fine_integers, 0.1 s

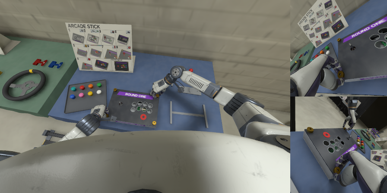R 468 -110 76, 0 0 -100, -21 98 0, 17, tips 14 32 124, 24 64 125, 6 64 125, -10 40 64, -21 39 57. L 337 234 77, 0 0 -100, -99 -14 0, 19, tips 15 -28 124, 24 -63 126, 6 -62 125, -10 -40 66, -21 -39 59. Base. Head -3 62. Camera 114 -3 729, 47 -2 -88, -5 -100 0
46824,-11016,7585,-3272,31225,-67,1708,1433,3182,12372,2364,6356,12494,598,6423,12490,-994,4033,6351,-2074,3913,5701,33731,23382,7741,-23679,20609,68,1943,1513,-2820,12438,2380,-6288,12563,596,-6237,12527,-970,-4005,6583,-2125,-3907,5939,0,0,0,-504,10805

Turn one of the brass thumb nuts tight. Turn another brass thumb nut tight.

46721,-10973,7679,3950,31161,-23,178,1634,4535,11950,2283,5554,12293,592,5682,12214,-994,4032,6057,-2028,3915,5509,33703,23338,7748,-18330,25539,-41,192,1671,-4614,11937,2274,-5579,12306,588,-5408,12228,-970,-4005,6287,-2075,-3907,5691,-6,-7,1,-507,10804
